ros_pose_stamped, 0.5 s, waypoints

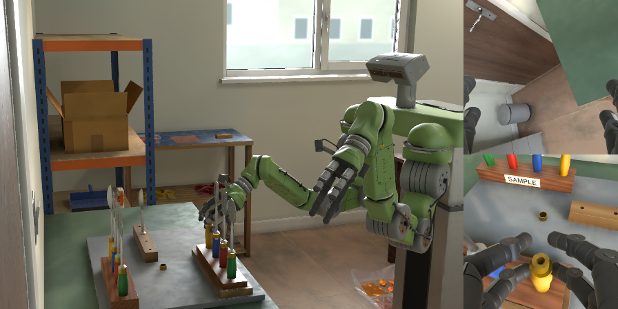R 669 -60 139, 77 23 -59, 28 -96 0, 15, tips 18 -16 147, 18 15 147, -18 17 147, -18 -17 147. L 542 469 352, 66 33 -68, -29 -72 -63, 126, tips 18 74 147, 18 -74 147, -18 -74 147, -18 74 147. Base. Camera 1104 1589 745, -29 -93 -22, -96 29 1
right_pose: {position: {x: 0.6692, y: -0.0597, z: 0.1389}, orientation: {x: -0.883, y: -0.127, z: -0.448, w: 0.064}}
right_gripper: {position: 0.0147}
right_thumb: {thumb_x: 0.0181, thumb_y: -0.0157, thumb_z: 0.1469}
right_index: {index_x: 0.0184, index_y: 0.0149, index_z: 0.1466}
right_middle: {middle_x: -0.0184, middle_y: 0.0168, middle_z: 0.1472}
right_ring: {ring_x: -0.0184, ring_y: -0.0170, ring_z: 0.1471}
left_pose: {position: {x: 0.5425, y: 0.4686, z: 0.3520}, orientation: {x: -0.880, y: 0.254, z: -0.295, w: 0.271}}
left_gripper: {position: 0.1261}
left_thumb: {thumb_x: 0.0184, thumb_y: 0.0740, thumb_z: 0.1466}
left_index: {index_x: 0.0184, index_y: -0.0741, index_z: 0.1465}
left_middle: {middle_x: -0.0184, middle_y: -0.0741, middle_z: 0.1465}
left_ring: {ring_x: -0.0184, ring_y: 0.0741, ring_z: 0.1465}
base: {forward: 0.0000, left: 0.0000, turn_left: 0.000}

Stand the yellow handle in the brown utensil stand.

right_pose: {position: {x: 0.6689, y: -0.0598, z: 0.1269}, orientation: {x: -0.883, y: -0.127, z: -0.448, w: 0.064}}
right_gripper: {position: 0.0151}
right_thumb: {thumb_x: 0.0181, thumb_y: -0.0159, thumb_z: 0.1469}
right_index: {index_x: 0.0184, index_y: 0.0153, index_z: 0.1467}
right_middle: {middle_x: -0.0184, middle_y: 0.0028, middle_z: 0.1421}
right_ring: {ring_x: -0.0184, ring_y: -0.0031, ring_z: 0.1422}
left_pose: {position: {x: 0.5428, y: 0.4687, z: 0.3518}, orientation: {x: -0.880, y: 0.254, z: -0.295, w: 0.271}}
base: {forward: 0.0001, left: 0.0001, turn_left: 0.000}
